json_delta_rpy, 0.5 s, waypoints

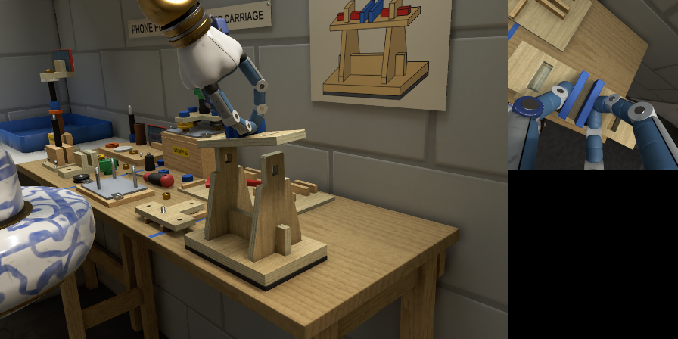R 418 -177 216, 55 0 -84, 13 -99 8, 17, tips 0 -35 153, 5 5 144, -6 5 144. Base. Camera 35 -722 331, 56 78 -27, 81 -59 -5

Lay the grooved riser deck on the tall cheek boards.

{"arm": {"position": {"x": -0.2, "y": 1.8, "z": -10.6}, "rotation": {"roll": 3.6, "pitch": 0.2, "yaw": -0.1}, "grip": 0.02, "thumb": {"thumb_x": 0.0, "thumb_y": 12.0, "thumb_z": -2.8}, "index": {"index_x": -9.5, "index_y": -8.7, "index_z": -7.5}, "middle": {"middle_x": 6.8, "middle_y": -5.2, "middle_z": -4.2}}}
